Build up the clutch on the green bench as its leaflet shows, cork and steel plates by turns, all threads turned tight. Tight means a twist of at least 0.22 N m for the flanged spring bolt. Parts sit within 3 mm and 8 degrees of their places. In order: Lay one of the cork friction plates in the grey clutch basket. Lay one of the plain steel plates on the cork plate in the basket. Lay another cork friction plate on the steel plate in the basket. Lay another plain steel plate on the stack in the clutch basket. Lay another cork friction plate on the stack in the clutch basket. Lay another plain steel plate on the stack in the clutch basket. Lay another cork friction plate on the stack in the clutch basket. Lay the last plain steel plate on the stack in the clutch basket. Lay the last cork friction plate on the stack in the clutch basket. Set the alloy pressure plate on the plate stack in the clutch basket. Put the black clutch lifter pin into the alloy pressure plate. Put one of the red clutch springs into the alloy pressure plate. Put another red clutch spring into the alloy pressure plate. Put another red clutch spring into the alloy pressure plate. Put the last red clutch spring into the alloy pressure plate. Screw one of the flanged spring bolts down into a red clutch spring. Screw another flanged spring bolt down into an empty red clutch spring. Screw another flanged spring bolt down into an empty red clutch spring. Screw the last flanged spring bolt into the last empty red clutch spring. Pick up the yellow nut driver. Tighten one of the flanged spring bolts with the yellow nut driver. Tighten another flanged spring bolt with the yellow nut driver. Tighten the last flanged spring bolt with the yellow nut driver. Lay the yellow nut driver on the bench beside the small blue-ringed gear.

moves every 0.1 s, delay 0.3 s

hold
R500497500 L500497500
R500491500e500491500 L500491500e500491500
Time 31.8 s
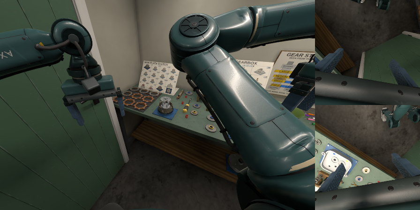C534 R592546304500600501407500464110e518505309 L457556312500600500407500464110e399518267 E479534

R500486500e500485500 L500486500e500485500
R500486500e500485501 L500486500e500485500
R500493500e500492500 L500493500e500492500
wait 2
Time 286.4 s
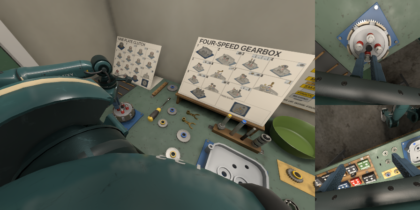C546 R611537178501600500428500569110e584498246 L449600341500600500539500408016e390541296 E544546

L500500500500445500500
L500500499500444501500e500501501
L501500500500444501500
L500500500500444500500e500506499
L500500500500444500500
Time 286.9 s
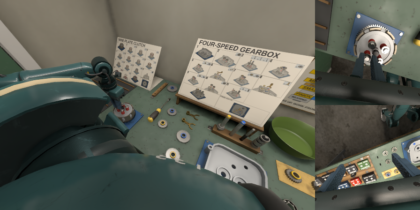C546 R611538178501600500428500569110e584499246 L449600341500600500599500484016e390542296 E544546

L500500500501445500500
L500500500500445500500e500501500
L500500500500444500500e500506499
L499500500500448500500
L500500500500467500500
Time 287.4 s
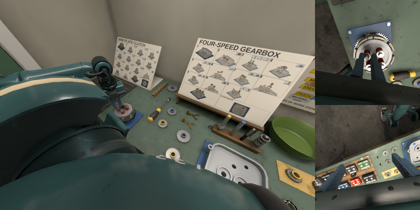C546 R611537178501600500428500569110e584498246 L449600341500600500567500575016e389542296 E544546

L500501500500487500500
hold
L500499500500500500484
hold
L500500500
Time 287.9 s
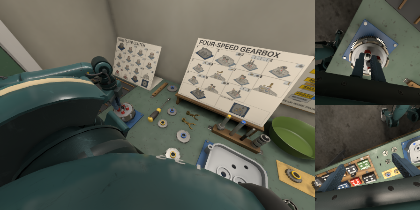C546 R611538178501600500428500569110e584499246 L449600341500600500522500598016e390544295 E544546

hold
L500500501500504500500
L500500501500523500500
L500500501500543500500e500499501
L500500501500553500500
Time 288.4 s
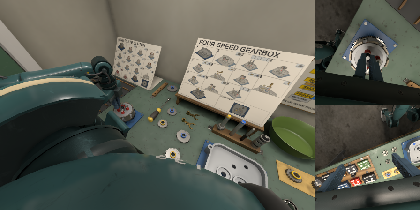C546 R611538178501600500428500569110e584499246 L449600341500600500523500597009e390544296 E544546

L500500501500556500500e500499501
L501500501500556500500
L501501501500556500500e500499501
L501501502500557499500
L501501502500557499500e500499500
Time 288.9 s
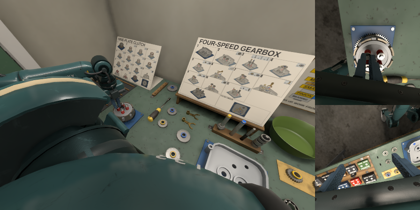C546 R611537178501600500428500569110e584498246 L449599341500600499586501551009e390542296 E544546

L501501502501556499500
L502501502501556499500e500499500
L502501501500557499500
L502501501500557499500e501500501
L502501501500557499500
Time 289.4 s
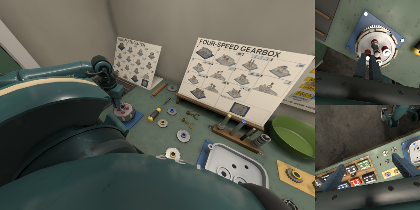C546 R611537178501600500428500569110e584498246 L449599341499600500584500446009e390541296 E544546

L502500501500556499500e501501500
L503501501500556499500
L503501501500557499500e500498501
L503501500500557499500
L503501500499557499500e500500501
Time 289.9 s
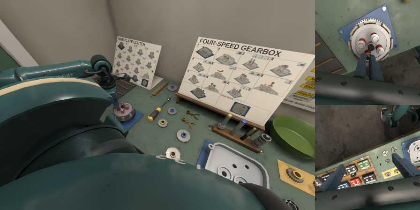C546 R611538178501600500428500569110e584499246 L449601341499600500500500400009e390541296 E544546

L503501500499556499500
L503501500499556499500e500499501
L502501499500557499500
L502501499500557499500e501499500
L502501499499557500500
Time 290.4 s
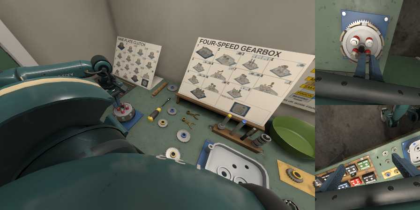C546 R611537178501600500428500569110e584498246 L449599341499600500421500438009e390539296 E544546

L502501499499556500500e502502501
L502501499499556500500
L501501499499553500500
L501500499499535500500
hold
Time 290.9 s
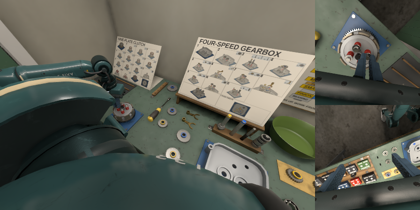C546 R611537178501600500428500569110e584498246 L449600341499600500410499543009e390539296 E544546

hold
L501500499500500499500
hold
hold
L501500499500500500510
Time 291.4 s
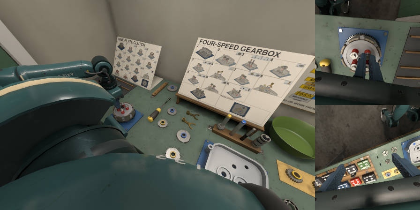C546 R611537178501600500428500569110e584498246 L449600341500600500427500568009e390538296 E544546

L501500499500500500509
hold
hold
L499499501
L499491500e500503499
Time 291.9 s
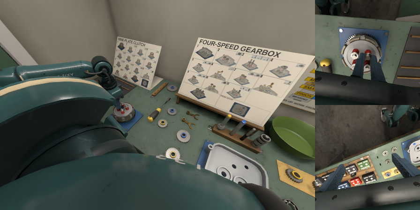C546 R611537178501600500428500569110e584498246 L449600341500600500427500569018e390538296 E544546

L500483500e500505499
L500487500
L500495500
hold
hold
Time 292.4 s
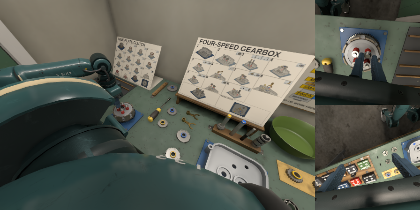C546 R611537178501600500428500569110e584498246 L449595341500600500427500568018e389539296 E544546

B499500500
B491499500
B477497500
B461495501
B449493501
B444492501
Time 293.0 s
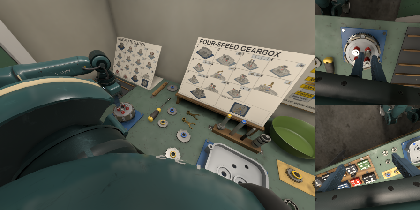C546 R611537178500600500428500569110e582498244 L449595341500600500427500568018e388539294 E544546

B446493500
B453494500
B465496500
B481498500
hold
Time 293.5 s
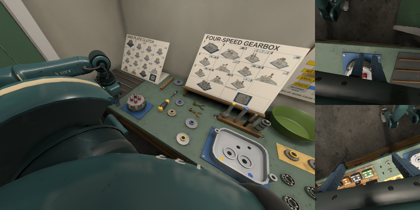C546 R611537178501600500428500569110e584498246 L449595341500600500427500568018e390539296 E544546

hold
hold
hold
hold
hold
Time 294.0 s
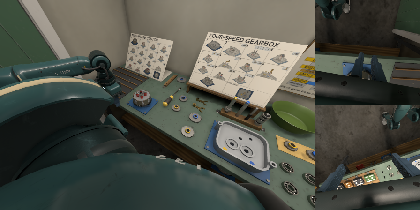C546 R611537178501600500428500569110e583498245 L449595341500600500427500568018e389539295 E544546

L503500501500500500534
L516499506500499500500
L531499512500498500500
L543499517500497500500
L549499518500497500500
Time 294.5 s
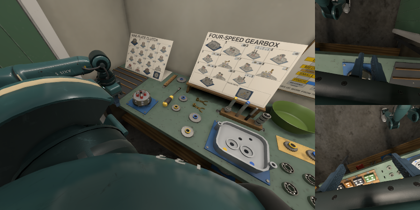C546 R611537178501600500428500569110e584498246 L450595341500600500427500568022e391539299 E544546

L551498519500497500500
L552499520501496499500
L552503520503496497500
L552508520506497495500
L550515521511497492500
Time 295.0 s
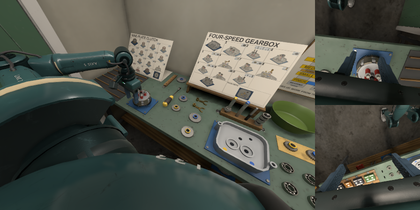C546 R611537178501600500428500569110e584498246 L477594351500600500423500564052e407538325 E544546

L549521522515497488500
L548525522518497486500e520505514
L546525521519497486500e521505513
L539520518516498488500
L528516513512499491500
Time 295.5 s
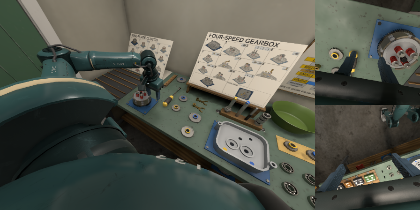C546 R611537178501600500428500569110e584498246 L503603362515597521419500559052e422540337 E544546

L515509507507499494500
hold
hold
L499500500501501500500
hold
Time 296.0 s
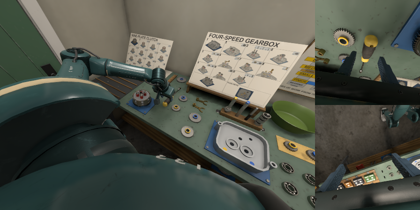C546 R611537178501600500428500569110e584498246 L516609368527589538417501556052e429543341 E544546

hold
hold
hold
L500500501
hold
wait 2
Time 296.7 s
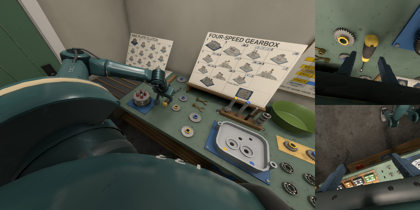C546 R611537178501600500428500569110e584498246 L516609368527588539418500557052e429543341 E544546

L499505501505499497494
L498511501511499493500
L498517499512499492500
L499519499510500493500
L500518500506500496500
L500515499502500498460
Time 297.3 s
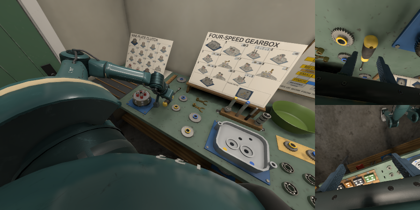C546 R611537178501600500428500569110e584498246 L516612369532582547417500556046e427545340 E544546

L500509500500500499460
L500504500500500500463
hold
L500500501
L500496501
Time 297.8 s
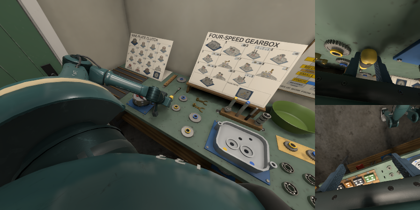C546 R611537178501600500428500569110e584498246 L516619368536577553417500556033e427547340 E544546

L500491501
L499481500498500501500
L498473498496500503500
L498467497492500506500
L497464496488499509500
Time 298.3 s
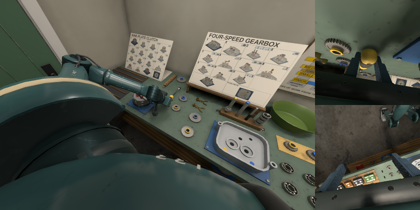C546 R611537178501600500428500569110e584498246 L516617368535577553417500556033e426546339 E544546

L495460496484497511500
L495458494482493511500
Re500500500 L495458493481487511500e519484510
L495459492480482510500
L494462493479478509500
